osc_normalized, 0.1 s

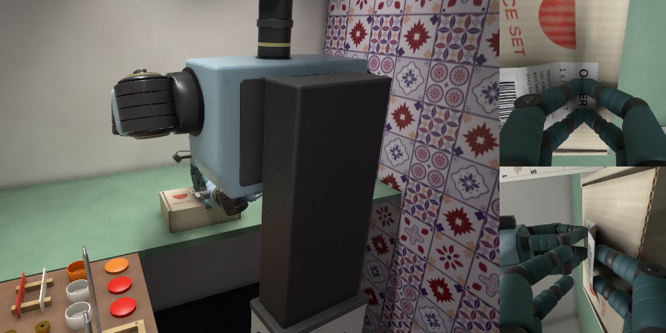R 422 -23 115, 95 -11 -30, -30 4 -95, 20, tips 18 -18 131, 19 18 131, -19 17 131, -19 -18 131. L 503 -32 92, 1 0 -100, 99 -12 1, 0, tips 19 5 130, 19 -5 131, -19 -4 130, -19 7 130. Base. Camera -526 389 607, 80 -47 -37, -50 -86 1

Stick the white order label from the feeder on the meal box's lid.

[-0.010, 0.001, 0.004, 0.000, 0.000, 0.000, 0.65, 0.000, 0.000, 0.000, 0.000, 0.000, 0.000, 0.000, 0.001, 0.006, 0.000, 0.000, 0.000, 0.000, 0.000, 0.000, 0.000, 0.000, 0.000, 1.00, 0.000, 0.000, 0.000, 0.000, 0.000, 0.000, 0.000, 0.000, 0.000, 0.000, 0.000, 0.000, 0.000, 0.000, 0.000]
